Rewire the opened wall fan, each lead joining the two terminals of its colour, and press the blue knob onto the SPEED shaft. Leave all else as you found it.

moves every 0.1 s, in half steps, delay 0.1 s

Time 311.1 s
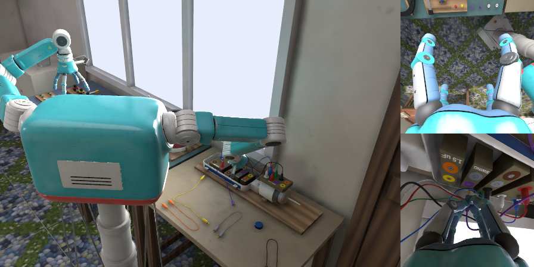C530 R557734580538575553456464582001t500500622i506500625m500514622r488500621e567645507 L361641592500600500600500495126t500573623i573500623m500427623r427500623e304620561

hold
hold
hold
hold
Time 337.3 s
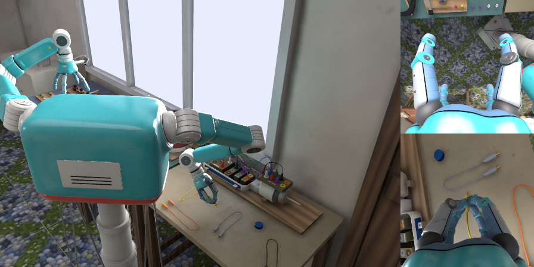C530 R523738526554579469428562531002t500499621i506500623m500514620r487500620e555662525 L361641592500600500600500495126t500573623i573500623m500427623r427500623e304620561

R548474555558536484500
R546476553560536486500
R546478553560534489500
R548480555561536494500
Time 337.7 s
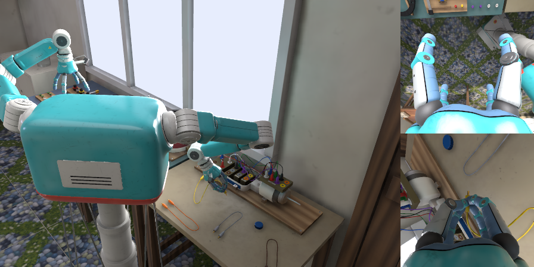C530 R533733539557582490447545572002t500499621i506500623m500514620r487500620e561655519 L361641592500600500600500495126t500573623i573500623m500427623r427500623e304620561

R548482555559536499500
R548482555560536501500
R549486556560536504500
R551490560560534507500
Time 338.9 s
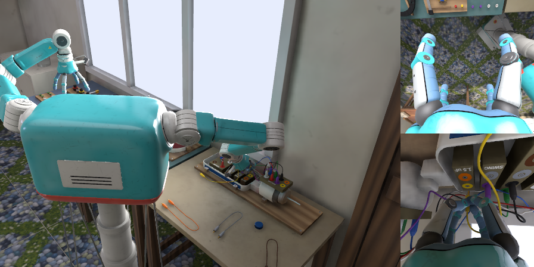C530 R564735573554576536501457590001t500499621i506500622m500514620r488500620e566649506 L361641592500600500600500495126t500573623i573500623m500427623r427500623e304620561

Rt500520484i468500472m500473480r526500481
Ri468500471
hold
hold
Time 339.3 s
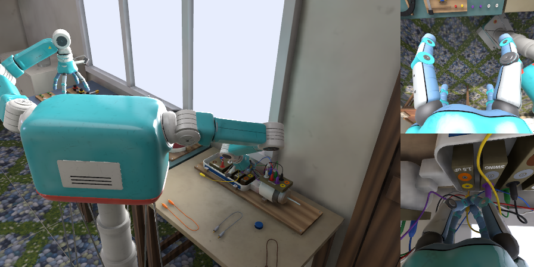C530 R564735573554576536501457590001t500499621i506500623m500514620r488500620e566649506 L361641592500600500600500495126t500573623i573500623m500427623r427500623e304620561

R503502497496494499500r526500480
R504508495493490499500
R503508497493492499500
R501508498
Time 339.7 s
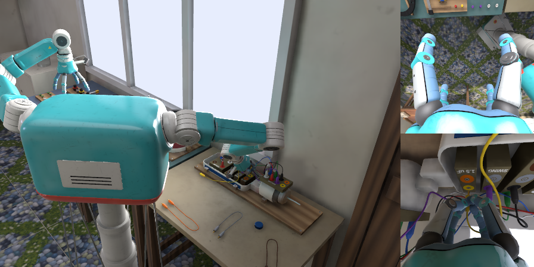C530 R564737573552577536496460592001t500499621i506500623m500514620r488500620e566649506 L361641592500600500600500495126t500573623i573500623m500427623r427500623e304620561

R498508499500500500500
R500508497
R501506498
R501508498
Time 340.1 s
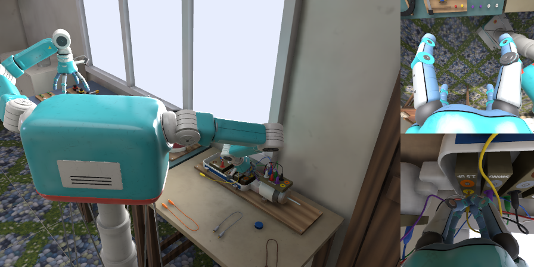C530 R564738573553577536496460592001t500499621i506500623m500514620r488500620e566651506 L361641592500600500600500495126t500573623i573500623m500427623r427500623e304620561

Rt500523481i465500466m500469476r529500476
Rt500526477i462500460m500466471r532500471
Rt500528473i460500454m500463465r535500466
hold
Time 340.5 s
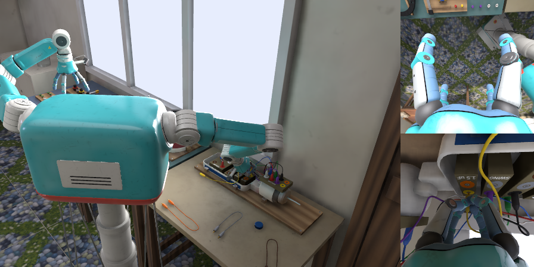C530 R564739573553577536496460592001t500499621i506500623m500514621r488500620e566651506 L361641592500600500600500495126t500573623i573500623m500427623r427500623e304620561

Rm500463466
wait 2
R500504497501500498500
R500504497503500497500
R500508497
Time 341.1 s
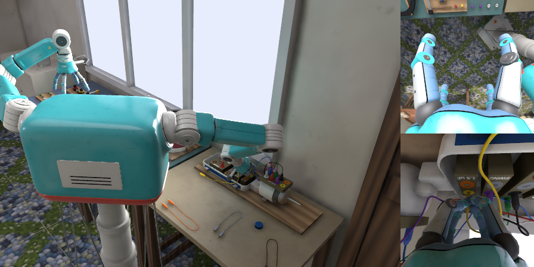C530 R564739573554576537495459591001t500499621i506500623m500514621r488500620e565652506 L361641592500600500600500495126t500573623i573500623m500427623r427500623e304620561

R500512497
R501518498
R501522498
R500524497t500527474
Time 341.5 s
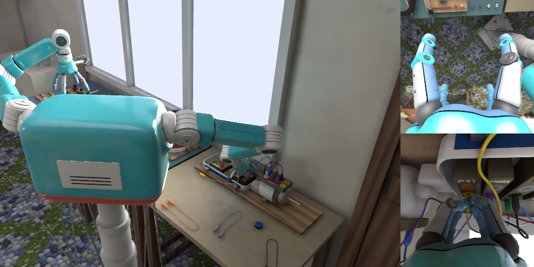C530 R564740573554575537495458591001t500500620i506500623m500514621r488500620e565653506 L361641592501600500600499495126t500573623i573500623m500427623r427500623e304620561

R500526500
R500524500
R501528498
hold
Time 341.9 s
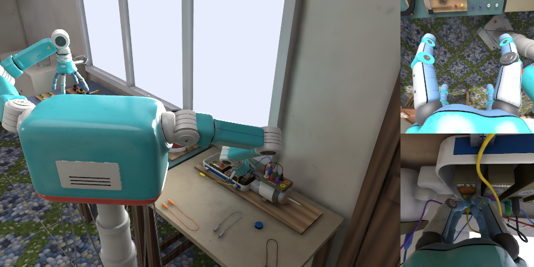C530 R564741573555574538495458590001t500500620i506500623m500515621r488500620e565654507 L360641591501600501600499495126t500573623i573500623m500427623r427500623e304620561

hold
Rr534500467
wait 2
R500514500
R501504498
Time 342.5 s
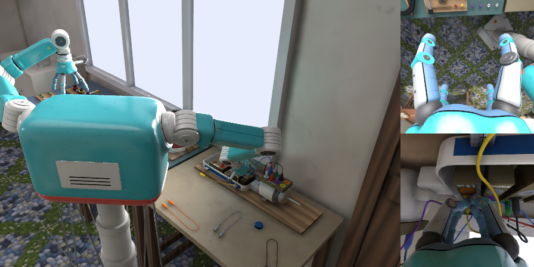C530 R564741573555575538495458591001t500500620i506500623m500515621r488500620e565654506 L361641591501600500600499495126t500573623i573500623m500427623r427500623e304620561

R501498498
R500496500
R500494500m500463465
Rt500524478i462500460m500465470r532500471
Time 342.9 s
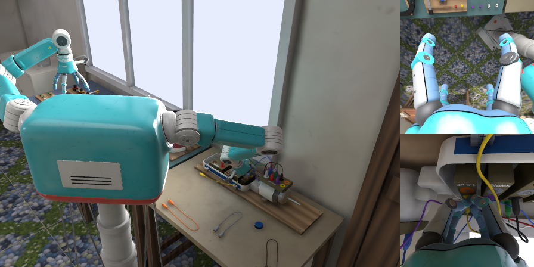C530 R564741572554576537496459591001t500500620i506500623m500515621r488500620e565653506 L361641592500600500600500495126t500573623i573500623m500427623r427500623e304620561

R500496500t500516486i470500472m500471479r526500480
R500498500t500497498i492500492m500488494r509500495
Rt500483503i510500500m500502502r495500502
Rt500482504i512500501m500505503r493500503
R501500498m500505502r492500503
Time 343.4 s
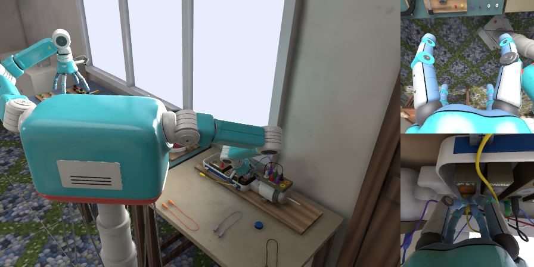C530 R564741573554576537496459591015t500488622i512500622m500517622r485500621e565653506 L361641592500600500600500495126t500573623i573500623m500427623r427500623e304620561

Rt500494501m500504501r493500502
Rm500503501r497500501
Rt500498500i503500501r500500501
Rr501500500
R497498497t500498501i504500501
R491486492
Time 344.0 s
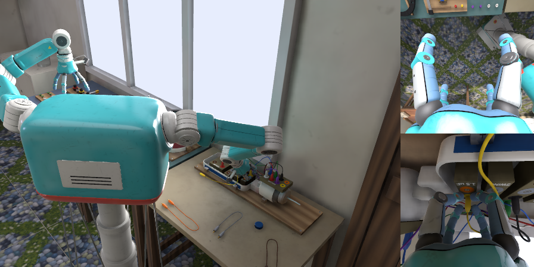C530 R564741573554576537496459591024t500482623i517500623m500520624r481500624e565653506 L361641592500600500600500495126t500573623i573500623m500427623r427500623e304620561

R478474483502502501500t500498501i504500501m500499500
R450460472508506509500t500499500i501500501
R422456462514512520500t500501500i499500500m500499499e510474485
R405466454522520535500e508484478
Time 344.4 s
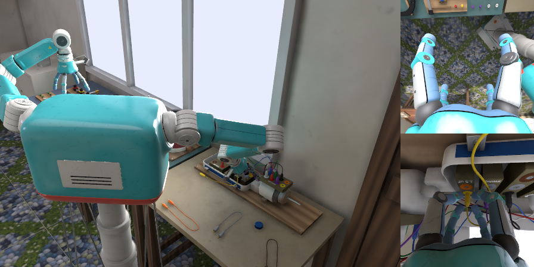C530 R556735568551577538500455590026t500480623i520500624m500520624r481500623e567649504 L361641592500600500600500495126t500573623i573500623m500427623r427500623e304620561

R396482455528526548500t500498500i502500500m500502500r497500500
R401494459527530555500i502500500
R404500462526532559500m500502500
R409504464523534559500r499500500
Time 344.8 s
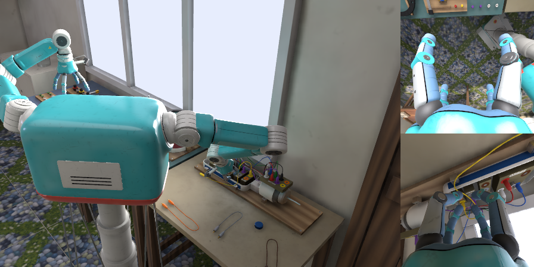C530 R535732560531584545535446577028t500479623i521500624m500521623r479500623e567651497 L361641592500600500600500495126t500573623i573500623m500427623r427500623e304620562

R413506467517534560500
R417504468513534561500e492524467
R417504468510534562500e493526462
R417504468506534563500e489530461
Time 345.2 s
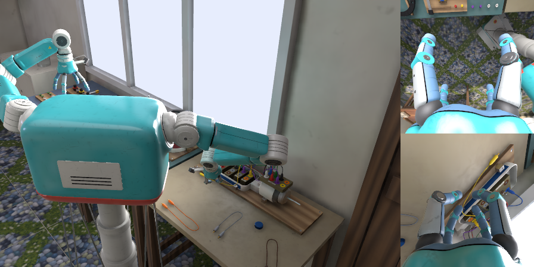C530 R515734553505586551573462557029t500478623i521500624m500521623r478500623e566656489 L361641592500600500600500495126t500573623i573500623m500427623r427500623e304620562

R417506468502534562500
R414506468497532561500
R410506467493532563500
R404510464490530563500
